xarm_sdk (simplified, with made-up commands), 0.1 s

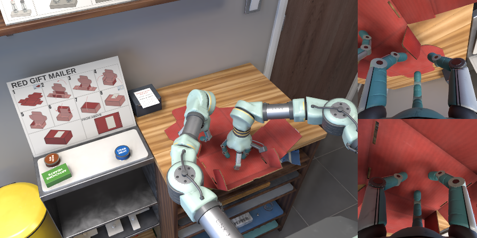R 589 -16 17, 0 0 -100, -1 100 0, 51, tips 0 -33 146, 30 17 146, -29 17 146. L 708 101 99, 34 -11 -94, 3 99 -10, 50, tips 0 33 147, 29 -17 146, -29 -16 147. Base. Camera -40 496 981, 66 -29 -69, -41 -91 -1
right.set_servo_cartesian([588.7, -15.9, 17.2, 179.8, 0.2, -179.2])
right.set_gripper_position(303)
right.move_thumb(0.0, -32.7, 146.3)
right.move_index(29.7, 17.2, 146.1)
right.move_middle(-28.7, 16.5, 146.2)
left.set_servo_cartesian([708.3, 101.2, 98.6, -173.8, 19.8, -179.7])
left.set_gripper_position(300)
left.move_thumb(0.0, 33.1, 146.6)
left.move_index(28.5, -16.7, 146.3)
left.move_middle(-28.8, -16.1, 146.6)
base.move(0.0, 0.0, 0.0)

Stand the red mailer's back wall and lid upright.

right.set_servo_cartesian([588.3, -16.6, 4.2, 180.1, -0.1, -179.2])
right.set_gripper_position(304)
right.move_thumb(0.0, -33.0, 146.8)
right.move_index(28.2, 16.5, 146.8)
right.move_middle(-28.9, 16.7, 146.7)
left.set_servo_cartesian([711.0, 101.9, 95.9, -173.9, 20.0, -179.3])
left.move_index(29.0, -16.3, 146.3)
left.move_middle(-29.5, -16.3, 147.5)
base.move(0.1, 0.0, 0.0)
